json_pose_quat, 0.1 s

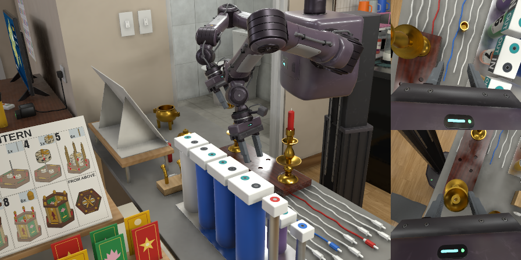R 319 -149 229, -35 35 -87, 71 71 0, 52. L 322 173 153, -17 30 -94, 86 51 0, 50. Base. Camera 665 1242 733, -13 -91 -39, -98 17 -5
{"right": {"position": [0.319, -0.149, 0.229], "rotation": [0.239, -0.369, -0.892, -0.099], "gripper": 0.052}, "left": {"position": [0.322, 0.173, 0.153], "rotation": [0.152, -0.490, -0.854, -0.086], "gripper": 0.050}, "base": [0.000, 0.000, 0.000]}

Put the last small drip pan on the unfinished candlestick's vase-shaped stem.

{"right": {"position": [0.305, -0.136, 0.227], "rotation": [0.239, -0.369, -0.893, -0.099], "gripper": 0.042}, "left": {"rotation": [0.152, -0.490, -0.854, -0.087]}}
